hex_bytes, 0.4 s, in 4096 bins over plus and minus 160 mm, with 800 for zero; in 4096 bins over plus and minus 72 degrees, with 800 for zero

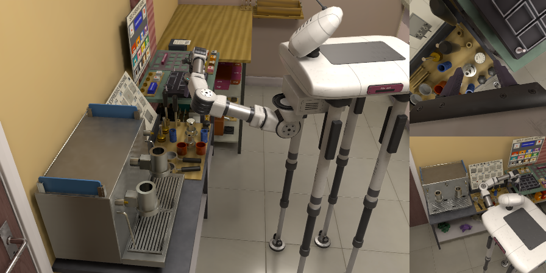R -76 993 1817, -22 97 14, 56 1 83, 63. Base. Camera 1211, 0 57 82, 100 0 0

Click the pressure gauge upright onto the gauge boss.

7A48029638008008006C4800800800
